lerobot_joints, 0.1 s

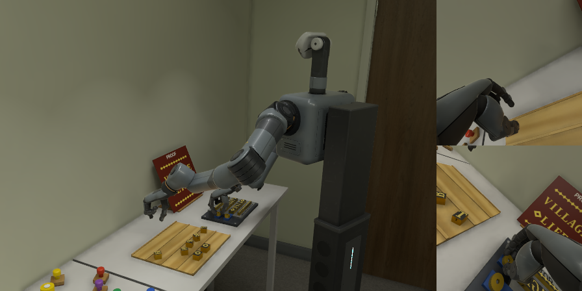R joints 63 12 -111 88 11 -52 99, 403 180 839, 1 2 -100, 82 57 2, 13, tips 12 31 123, 25 59 124, 6 62 124, -14 43 57. L joints -44 63 5 118 14 -45 73, 366 531 934, 3 1 -100, -79 -61 -3, 16, tips 16 -24 123, 25 -68 125, 6 -44 75, -13 -40 66. Torso joints 788. Base. Camera -853 1256 1613, 73 -62 -27, -64 -77 2
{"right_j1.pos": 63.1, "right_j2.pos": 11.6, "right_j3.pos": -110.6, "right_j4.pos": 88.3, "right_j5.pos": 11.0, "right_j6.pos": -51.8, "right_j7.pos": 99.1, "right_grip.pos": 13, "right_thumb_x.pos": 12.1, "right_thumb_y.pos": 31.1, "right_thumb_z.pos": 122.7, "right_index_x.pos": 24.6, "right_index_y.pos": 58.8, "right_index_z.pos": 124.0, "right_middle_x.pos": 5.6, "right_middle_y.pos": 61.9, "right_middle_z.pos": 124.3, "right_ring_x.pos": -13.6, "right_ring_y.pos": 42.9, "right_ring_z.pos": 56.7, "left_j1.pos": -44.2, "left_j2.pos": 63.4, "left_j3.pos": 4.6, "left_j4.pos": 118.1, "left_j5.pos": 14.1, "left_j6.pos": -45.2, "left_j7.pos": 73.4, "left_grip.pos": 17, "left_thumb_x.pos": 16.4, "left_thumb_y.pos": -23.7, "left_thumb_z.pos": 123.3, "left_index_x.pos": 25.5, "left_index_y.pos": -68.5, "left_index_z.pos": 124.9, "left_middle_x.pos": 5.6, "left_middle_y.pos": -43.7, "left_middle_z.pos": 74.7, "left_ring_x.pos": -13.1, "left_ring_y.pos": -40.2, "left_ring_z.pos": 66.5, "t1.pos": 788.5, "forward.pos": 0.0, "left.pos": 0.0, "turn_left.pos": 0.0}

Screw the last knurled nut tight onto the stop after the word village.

{"right_j1.pos": 63.2, "right_j2.pos": 11.6, "right_j3.pos": -110.5, "right_j4.pos": 88.4, "right_j5.pos": 11.1, "right_j6.pos": -52.1, "right_j7.pos": 99.1, "right_grip.pos": 0, "right_thumb_x.pos": 11.6, "right_thumb_y.pos": 31.0, "right_thumb_z.pos": 122.8, "right_index_x.pos": 24.6, "right_index_y.pos": 57.9, "right_index_z.pos": 124.1, "right_middle_x.pos": 5.6, "right_middle_y.pos": 61.9, "right_middle_z.pos": 125.2, "right_ring_x.pos": -13.4, "right_ring_y.pos": 42.1, "right_ring_z.pos": 56.2, "left_j1.pos": -44.2, "left_j2.pos": 63.3, "left_j3.pos": 4.5, "left_j4.pos": 118.2, "left_j5.pos": 14.1, "left_j6.pos": -45.2, "left_j7.pos": 73.5, "left_grip.pos": 17, "left_thumb_x.pos": 16.4, "left_thumb_y.pos": -23.8, "left_thumb_z.pos": 123.3, "left_index_x.pos": 25.3, "left_index_y.pos": -68.6, "left_index_z.pos": 124.9, "left_middle_x.pos": 5.6, "left_middle_y.pos": -43.6, "left_middle_z.pos": 74.3, "left_ring_x.pos": -13.2, "left_ring_y.pos": -40.5, "left_ring_z.pos": 66.3, "t1.pos": 788.6, "forward.pos": 0.0, "left.pos": 0.0, "turn_left.pos": 0.0}
